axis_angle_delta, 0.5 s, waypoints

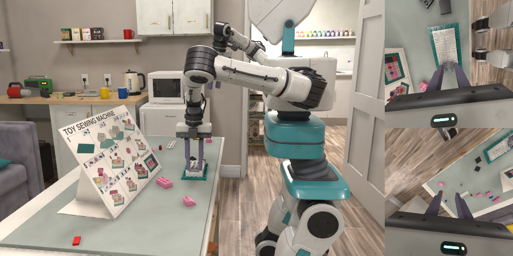R 353 -313 1141, 15 -13 -98, 68 73 0, 41. L 401 54 877, 1 -1 -100, -100 -3 -1, 35. Base. Camera 244 1165 1303, 14 -96 -24, -99 -14 -2

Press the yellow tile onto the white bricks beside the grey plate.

right position: 2.4 -3.5 -5.5; rotation: 0.18 0.18 -0.97 7.7; gripper: 4.9
left position: -0.6 3.2 5.8; rotation: 0.27 0.02 -0.96 5.4
